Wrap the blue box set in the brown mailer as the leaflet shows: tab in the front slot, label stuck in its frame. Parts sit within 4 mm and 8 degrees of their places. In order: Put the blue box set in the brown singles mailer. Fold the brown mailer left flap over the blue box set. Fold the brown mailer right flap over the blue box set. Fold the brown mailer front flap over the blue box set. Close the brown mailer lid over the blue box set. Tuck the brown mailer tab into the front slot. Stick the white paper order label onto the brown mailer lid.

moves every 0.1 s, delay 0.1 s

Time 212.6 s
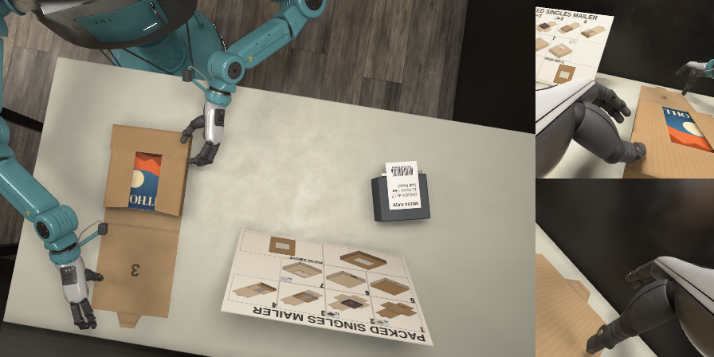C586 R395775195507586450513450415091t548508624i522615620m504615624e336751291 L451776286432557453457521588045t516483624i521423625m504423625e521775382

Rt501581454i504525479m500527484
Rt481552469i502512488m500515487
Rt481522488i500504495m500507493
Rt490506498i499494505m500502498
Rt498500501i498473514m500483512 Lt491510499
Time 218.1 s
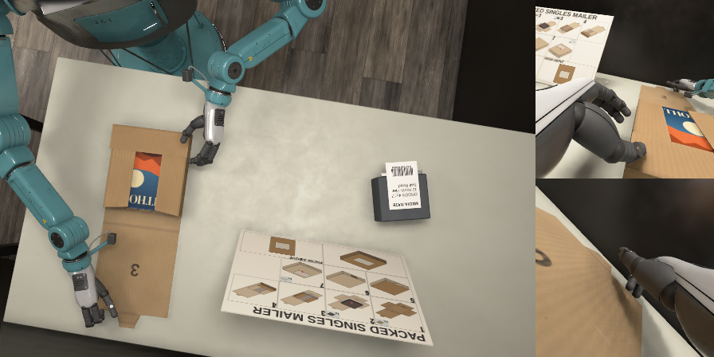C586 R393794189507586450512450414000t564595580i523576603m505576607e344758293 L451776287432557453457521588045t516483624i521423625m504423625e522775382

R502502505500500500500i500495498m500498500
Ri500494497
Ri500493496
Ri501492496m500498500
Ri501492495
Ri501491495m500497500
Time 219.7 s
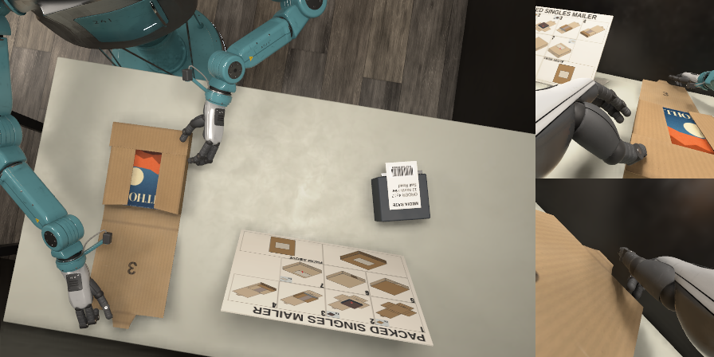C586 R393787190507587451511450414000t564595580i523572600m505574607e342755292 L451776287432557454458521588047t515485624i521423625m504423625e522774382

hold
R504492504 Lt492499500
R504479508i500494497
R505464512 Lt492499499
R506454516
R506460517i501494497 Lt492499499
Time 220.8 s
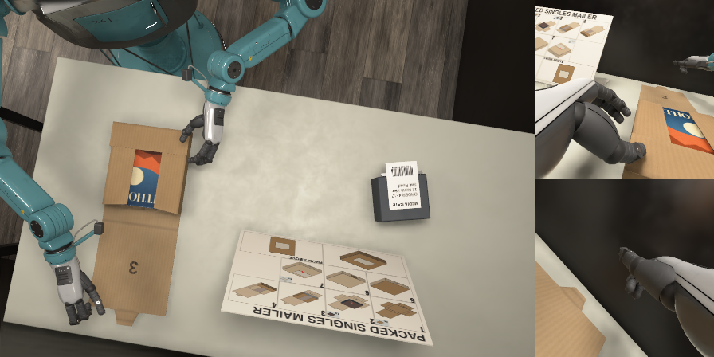C586 R395772195507587451512450414000t564595580i523570600m505575607e336750291 L451776287432557454457521588045t516484624i521423625m504423625e522775382

R498533484e518508501
R498526483e521504500
R499523487e518504500
R500525495
R500522499 Lt492499499
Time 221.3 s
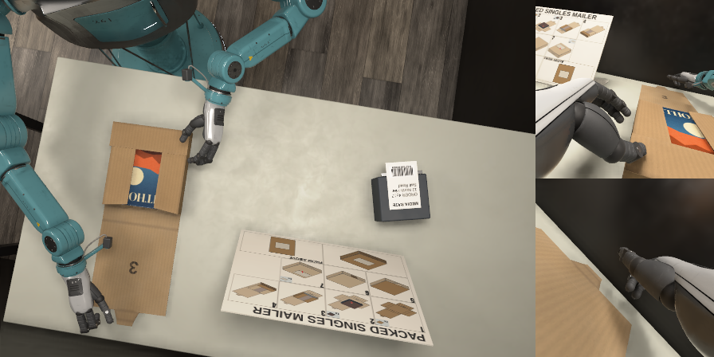C586 R393788187507587451512450414000t564595580i523572601m505575607e346754291 L451776287432557454458521588045t516483625i521423625m504423625e522775382

hold
R500503500
R500501500
hold
hold
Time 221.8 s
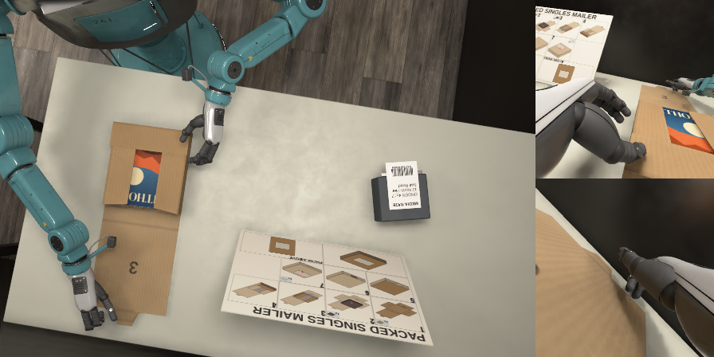C586 R393794187507587450512450414000t564595580i523572601m505575607e347756292 L451776287432557454458521588045t516484624i521423625m504423625e522775382

R499502503
R498503507500501500500
R498503509
R501502508
R501502504 Lt493499499
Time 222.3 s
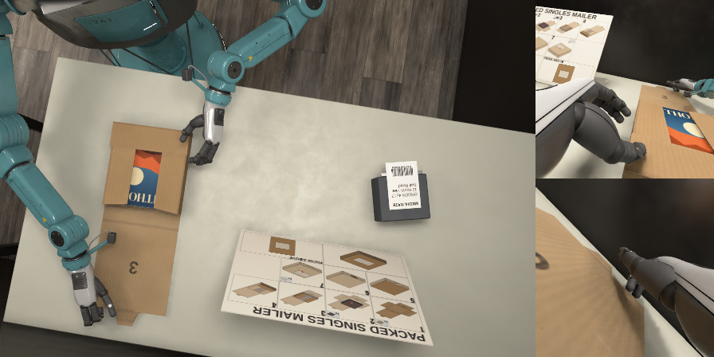C586 R393794190507586450511450414000t564595580i523573601m505576607e344758293 L451776287432557454458521588045t516484624i521423625m504423625e522775382

hold
hold
R501494500 Lt493498500
R501485501i500497498m500498500
R502472503m500499500
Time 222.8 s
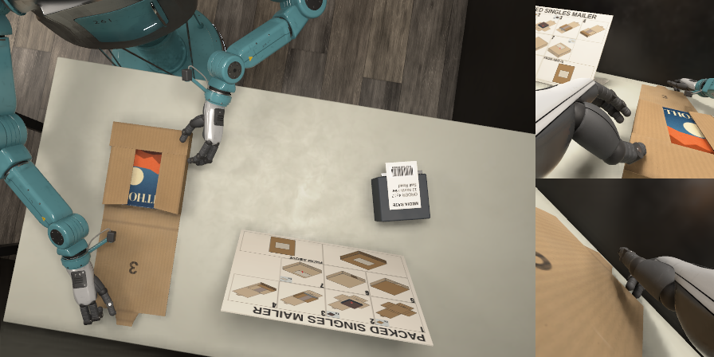C586 R393791190506587450511450414000t564595580i523574602m505575607e342757293 L451776287432557454458521588045t516484624i521423625m504423625e522775382

R502464506i500496498
R503457511e484483497
R504453516i500495497e483481497
R505454521
R506458525i500494497
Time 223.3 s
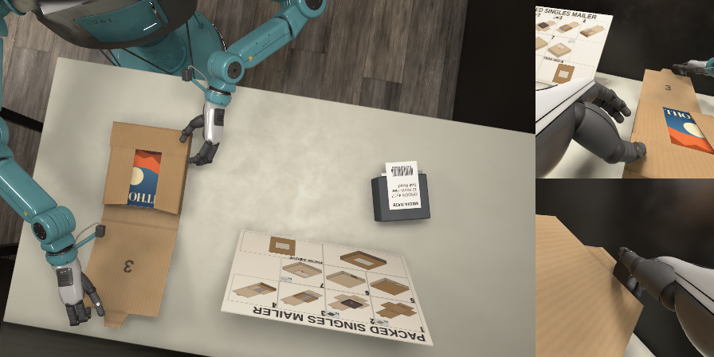C586 R393771195506586450510450414000t564595580i523575602m505574607e336751291 L451776287432557454458521588045t516483624i521423625m504423625e522775382

R506466525
R505475522i500493497
R504487513i500493497
R502498505 Lt492498499
Ri500494498
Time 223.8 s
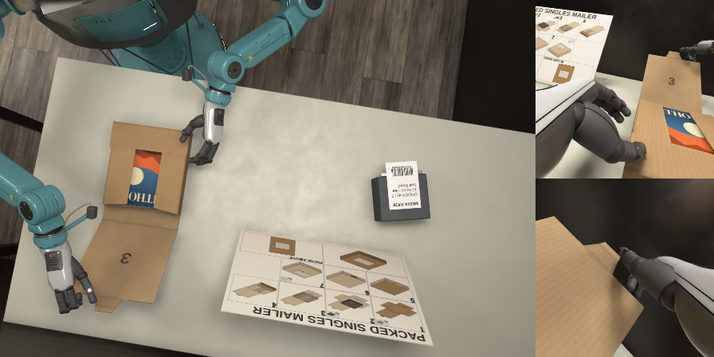C586 R395757205507586450511449414000t564595580i523572600m505574607e331746291 L451776287432557454458521588045t516483624i521423625m504423625e522775382

hold
R501505499i500495499 Lt492499500
R500513493
R499522485
R499533480
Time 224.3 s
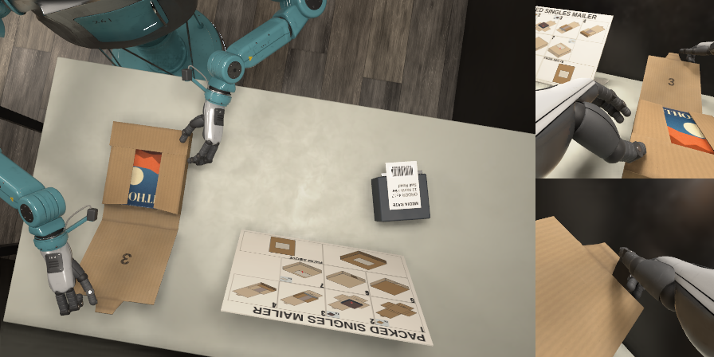C586 R394759203507586450511450414000t564595580i523572600m505574607e331746291 L451776287432557454457521588045t516483625i521423625m504423625e522775382

R498541478i500495499e511510500 Lt492499499
R499544480i500495499
R499543483
R500536484
R500528484
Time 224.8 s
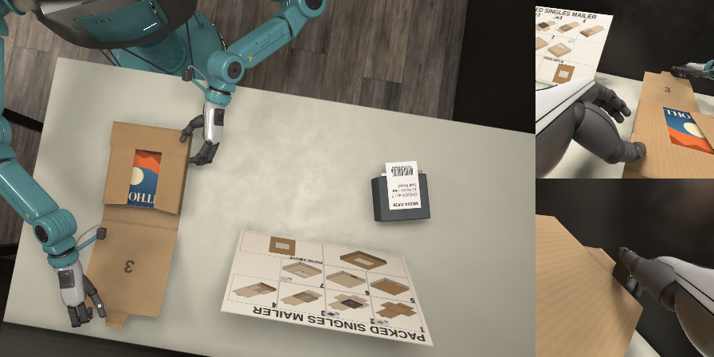C586 R393778192506587451511450414000t564595580i523572602m505574607e337752291 L451776287432557454458521588045t516483624i521423625m504423625e522775382

R499523486i500497498
R498523488i500502500
R499524493i500504501
R500523498
R500515500i500503501
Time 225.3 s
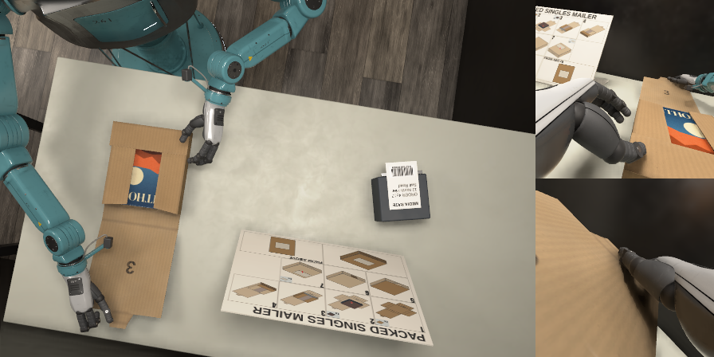C586 R392791187507587450511450414000t564595580i523570600m505574607e346755292 L451776287432557454457521588045t516483624i521423625m504423625e521775382

hold
R501501499
hold
hold
R500495508 Lt491499500
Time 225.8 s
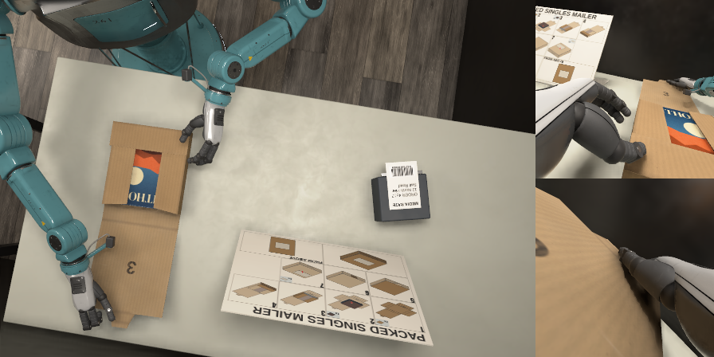C586 R392793187507586450511450414000t564595580i523573601m505574607e347757292 L451776287432557454457521588045t516483624i521423625m504423625e521775382

R500487517
R499473522500499500500e468495501
R501462521500497500500
R502454522501495500500
R503453525501493500500i500499500
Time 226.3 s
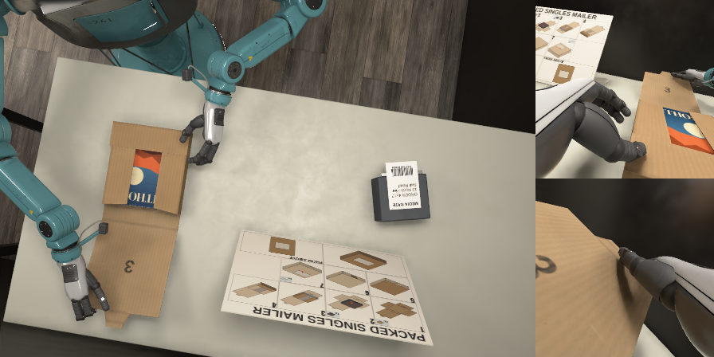C586 R393780196508586450513449415000t564595580i523574601m505574607e335755293 L451776287432557454458521588045t516483625i521423625m504423625e522775382

R503453528501491501500
R503456530502489501500e474478502 Lt492500499
R502458533503488501500i500497499
R502461537505487502500
R503465540506486502500
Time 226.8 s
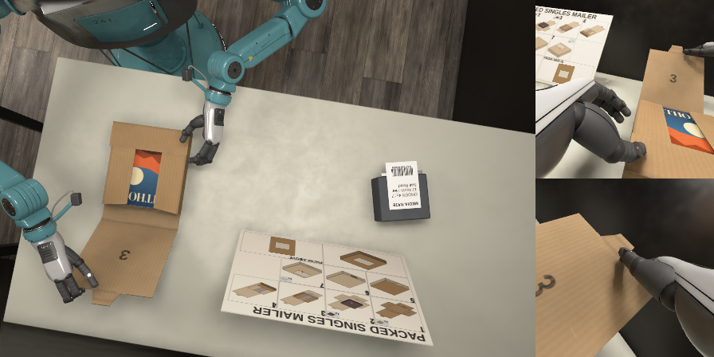C586 R394756213516588455529452417000t564595580i523572601m505574607e321745294 L451776287432557454458521588045t516483624i521423625m504423625e522775382

R503468543506485502500
R503473545507484503500
R503476547507484504500
R504480549506483504500e485484507
R504484550506483504500
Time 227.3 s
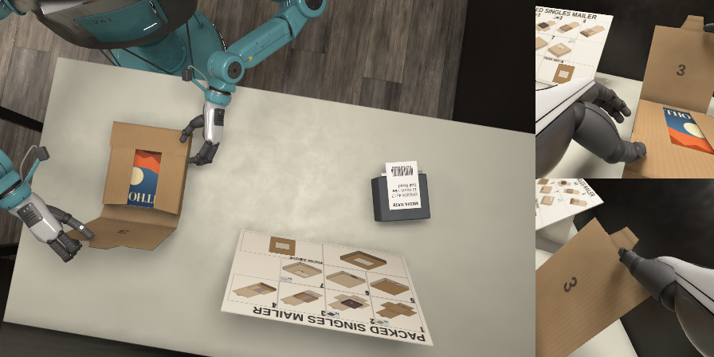C586 R396741238521593470554463425000t564595580i523571601m505574607e312736297 L451776287432557454457521588045t516483624i521423625m504423625e522775382

R504492549506482504500
R504498549505482503500
R504505548504481503500i500500501
R504512547503481502500
R504519545502481501500i500501500
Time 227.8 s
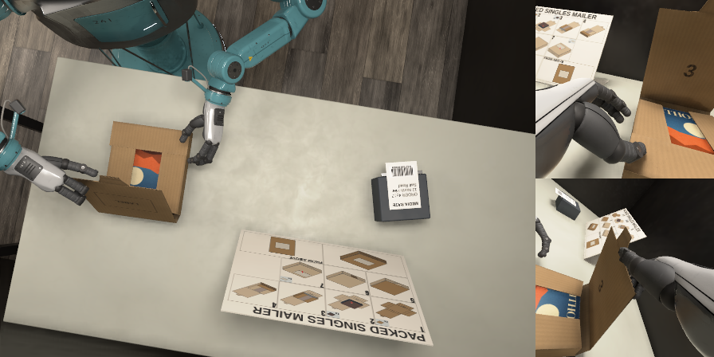C586 R397739265522596483579472445000t564595580i523572601m505574607e305733301 L451776287432557454457521588045t516483624i521423625m504423625e522775382

R504526544501481499500
R504533540500482497500e481513517
R504539536499484496500e481514519
R503544531499486495500e480516521 Lt491500499
R503547525499488494500
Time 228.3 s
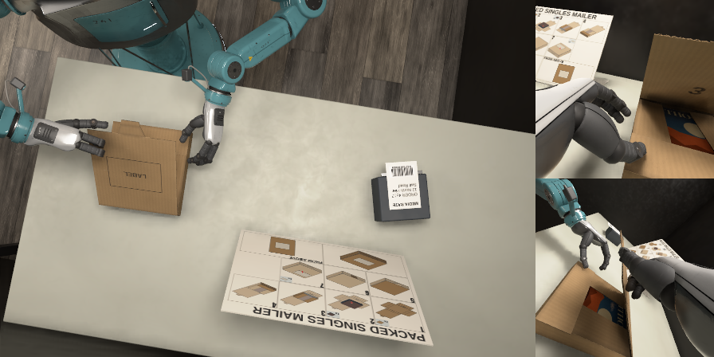C586 R399758289531595491591468475000t564595580i523573601m505574607e294741310 L451776287432557454457521588045t516483624i521423625m504423625e521775382

R502543516500492495500
R502535509500495497500
R501520504500498498500
hold
hold
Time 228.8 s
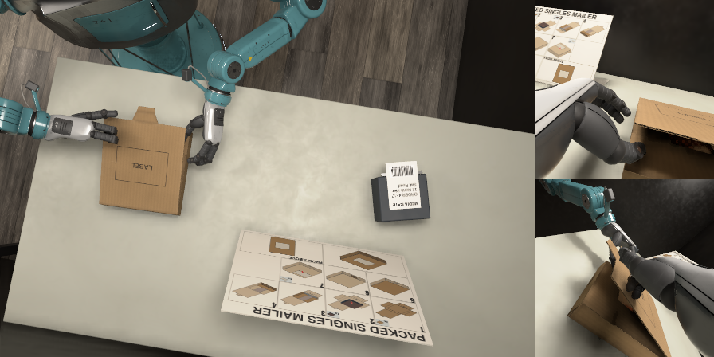C586 R400772294537593493591462483000t564595580i523572601m505574607e290746316 L451776287432557454457521588045t516483624i521423625m504423625e521775382

Rm500501500
R500502496 L500505499
R499508483500502500500 L500504500500502499500
R498515469500503500500 L500502500500504499500
R497516464
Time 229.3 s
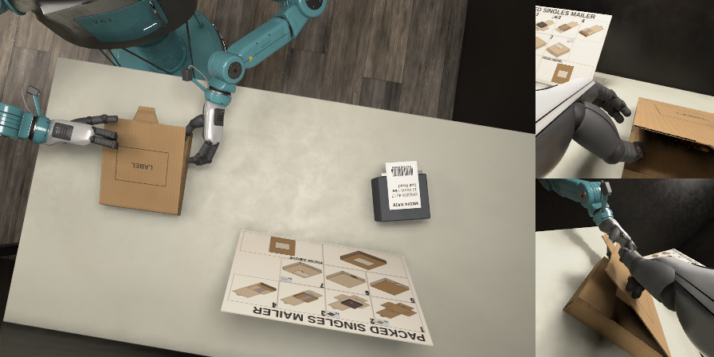C586 R400774290537593492591462481000t564595580i523572601m505575607e291746315 L450776287431557455459521589044t516482624i521423625m504423625e522775382

R496514467500501500500 L501501500
R496512475 L501501501
R498510483 L501500500t493502500
R499507492m500499500 L503500499
R500506498 L506500498
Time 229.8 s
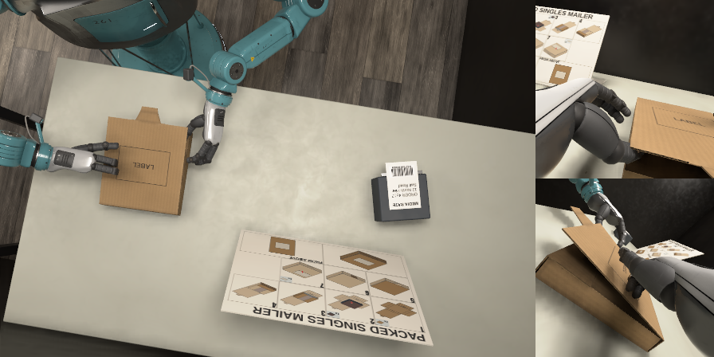C586 R398780276537592492590462480000t564595580i523572601m505575606e293749313 L451775287431557456460521589044t513482624i521423625m504423625e523773382

R500506500 L507501498t495502500e506492502
R500505501 L507501497t496502500
R500506502m500499502 L507502497t497501500
R500507502 L508503497
R500509502 L509504497t497500500
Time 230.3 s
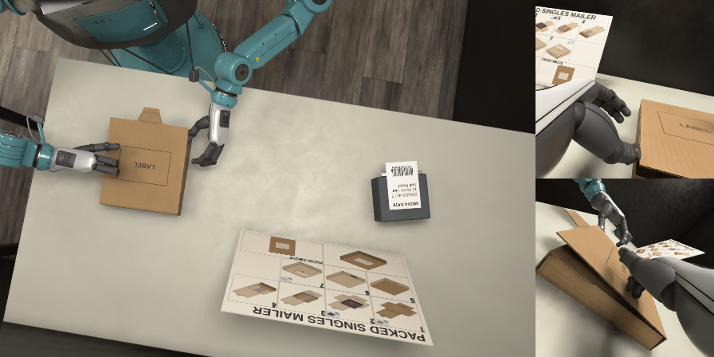C586 R399782276537592491590462480000t564595580i523572601m505575606e294750314 L454775286431557456460521589046t514485625i521423625m504423625e525770382

R500512503 L511504498
R500510503m500500502 L512502500t499499500
R500509503 L512499501499501499500t503499500
R500509503 L507498504497505497500t504499500
L500498508494509495500
